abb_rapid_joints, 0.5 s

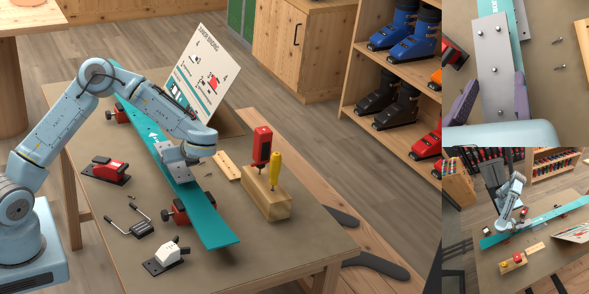R joints 157 -45 120 98 -66 -124 -102, 563 5 106, 1 71 -70, 100 0 1, 55. Torso joints 418. Base. Camera 36 -1313 1069, 37 75 -55, 91 -41 5
MoveAbsJ [157.4,-45.1,120.3,97.8,-66.0,-124.1,-101.8], vmax, fine, tool0;
g_MoveTo 54.8;
Set_torso [418.1];
Set_base [0.0,0.0,0.0];

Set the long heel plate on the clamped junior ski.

MoveAbsJ [157.0,-48.6,118.8,98.4,-62.6,-125.4,-103.4], vmax, fine, tool0;
g_MoveTo 45.7;
Set_base [0.0,0.1,0.0];
